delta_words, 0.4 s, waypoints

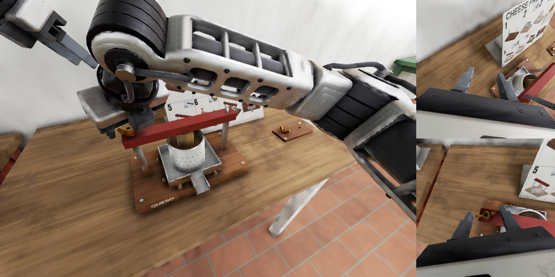R -167 187 258, -46 78 42, 67 0 74, 58. L -292 96 389, 24 82 53, 91 0 -42, 52. Base. Head 6 41. Camera 392, 0 66 75, 100 0 0

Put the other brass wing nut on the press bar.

R right 7 up 18 near 6 B500500500
